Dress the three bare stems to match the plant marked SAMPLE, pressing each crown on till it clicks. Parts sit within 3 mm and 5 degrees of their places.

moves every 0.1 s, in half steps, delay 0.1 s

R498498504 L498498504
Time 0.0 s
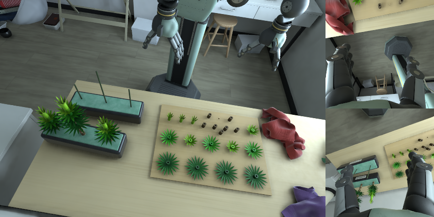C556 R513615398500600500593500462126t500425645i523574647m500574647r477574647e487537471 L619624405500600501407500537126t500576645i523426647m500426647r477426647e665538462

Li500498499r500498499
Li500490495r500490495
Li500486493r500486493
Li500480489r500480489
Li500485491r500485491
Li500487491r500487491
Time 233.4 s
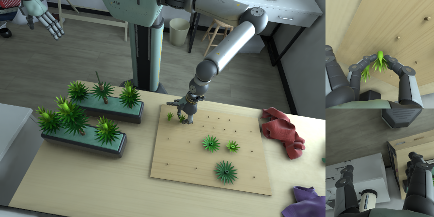C556 R377635446500600500595500467126t500425645i523574647m500574647r477574647e342556511 L543688365488599493549500413012t500518645i523398630m500487647r477398630e600590419

Lt500491496i500506505m500518492r500506505
Li500506505r500506505
L501498498500500500500i500506505r500506505
Li500507505r500507505
Li500507504r500507504
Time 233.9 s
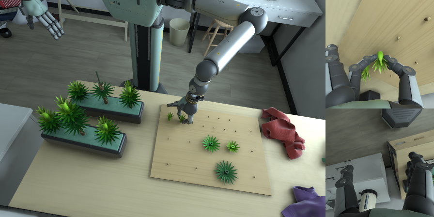C556 R377635447500600500595500467126t500425645i523574647m500574647r477574647e342556511 L543689365488599493549500413010t500516644i523406637m500488647r477406637e600590419

L503496499i500506504r500506504
L503486499i500506504r500506504
L504474502i500507504r500507504
L501460513i500504502r500504502
L496450529
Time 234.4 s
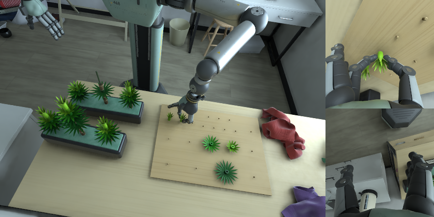C556 R377635446500600500595500467126t500425645i523574647m500574647r477574647e342556511 L543685365488599493549500413010t500517644i523417643m500489646r477417643e601589421

L481434544500498500500i500502501m500516493r500502501
L464422554501494498500
L440416555501490498500
L422418549500484500500
L409424544500480500500e459442458
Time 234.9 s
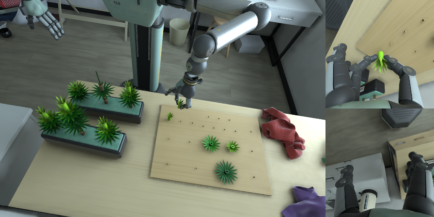C556 R377635447500600500595500467126t500425645i523574647m500574647r477574647e342556511 L534666377489599492554499416010t500517644i523419644m500489646r477419644e601585421

L400428540502478501500e439418450
L396434534502478501500e422404449
L392440530502478501500e411410449
L389446524502478501500e397410456
L384450522500478500500e386414462
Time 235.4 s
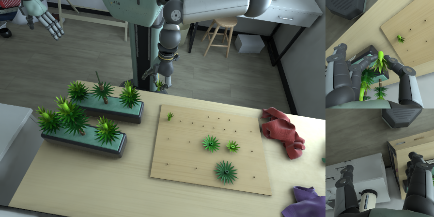C556 R377635446500600500595500467126t500425645i523574647m500574647r477574647e342555511 L507649386491599489571499429010t500517644i523419644m500489646r477419644e580561409

L384454517500478500500e383430467
L383460513501476503500e384448472
L381464510501476503500
L382468506500478500500
L381472503500478500500
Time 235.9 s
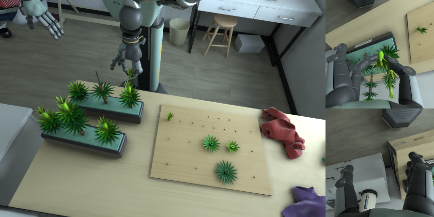C556 R376635446500600500595500467126t500425645i523574647m500574647r477574647e342555511 L474638389494599488584498447010t500517644i523419644m500489646r477419644e547546402

L380476501499478502500e373472506
L379482494499478502500e371470521
L384488487497480501500e373488522
L386500482499486502500e380510516
L395508477499490502500
